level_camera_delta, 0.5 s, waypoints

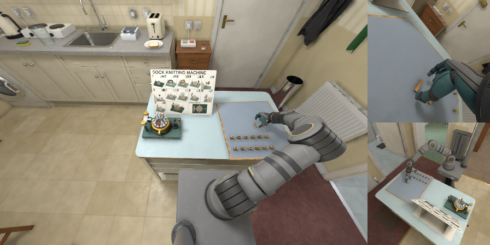R 491 657 474, 0 100 0, -3 0 100, 33, tips 13 8 105, 13 71 105, 5 36 63. Base. Camera 699, 0 81 59, 100 0 0

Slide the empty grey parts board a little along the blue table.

R497522501500499500501t500500500i500500500m500500500 B500500500
